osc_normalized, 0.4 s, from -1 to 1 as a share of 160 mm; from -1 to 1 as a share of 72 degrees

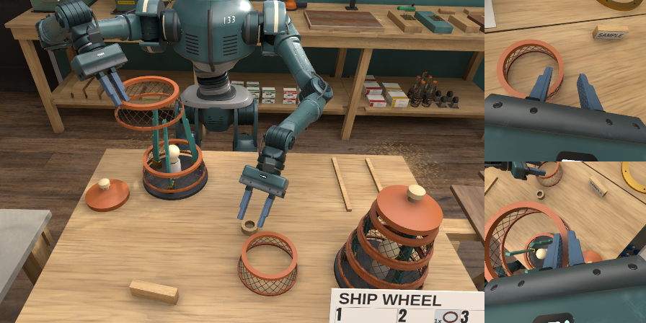R 554 -183 351, 38 46 -81, 77 -63 0, 11. L 721 138 123, 65 -32 -68, -44 -90 0, 42. Base. Camera 1286 109 766, -77 1 -63, -1 100 2

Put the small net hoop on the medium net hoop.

[-0.323, 0.060, -0.085, 0.009, -0.010, 0.103, 1.00, 0.000, 0.000, 0.000, 0.000, 0.000, 0.000, 0.22, 0.000, 0.000, 0.000]
